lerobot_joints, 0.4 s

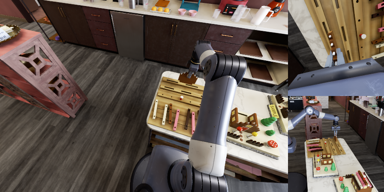R joints -9 61 43 0 75 96, 677 94 157, 0 0 -100, -100 -4 0, 10. Torso joints 537. Base. Camera 9 180 751, 53 21 -82, 37 -93 0
{"j1.pos": -8.6, "j2.pos": 61.1, "j3.pos": 43.4, "j4.pos": 0.0, "j5.pos": 75.2, "j6.pos": 96.0, "grip.pos": 9, "t1.pos": 537.1, "forward.pos": 0.0, "left.pos": 0.0, "turn_left.pos": 0.0}

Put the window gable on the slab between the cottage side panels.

{"j1.pos": 0.7, "j2.pos": 54.9, "j3.pos": 52.8, "j4.pos": 0.0, "j5.pos": 72.3, "j6.pos": 87.7, "grip.pos": 6, "t1.pos": 537.1, "forward.pos": -0.1, "left.pos": -0.1, "turn_left.pos": 0.0}
